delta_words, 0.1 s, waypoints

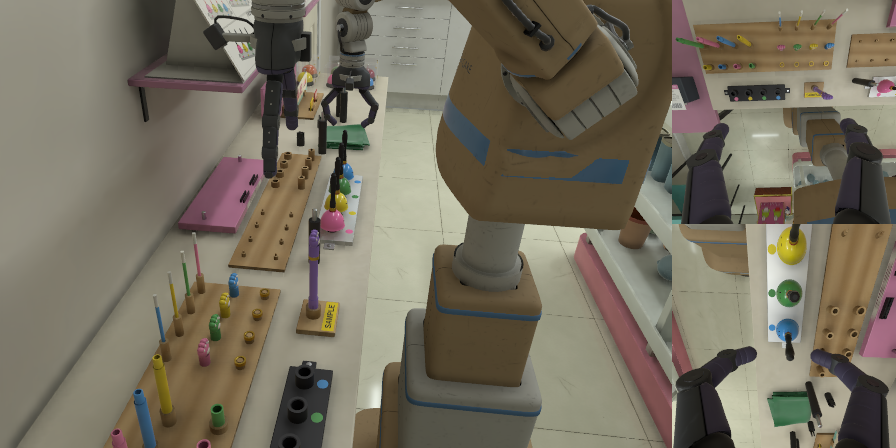R 46 492 1293, -1 100 1, -99 -1 11, 59, tips 0 -38 137, 0 38 138. L -60 268 639, 0 100 0, 10 0 99, 126, tips 0 75 146, 0 -74 147. Base. Camera 677, 2 52 85, 100 -3 0

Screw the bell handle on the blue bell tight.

R right 6 up 26 near 19 ccw 41 open 1t500500500i500501500 L right 0 tipaway 0 B500500500
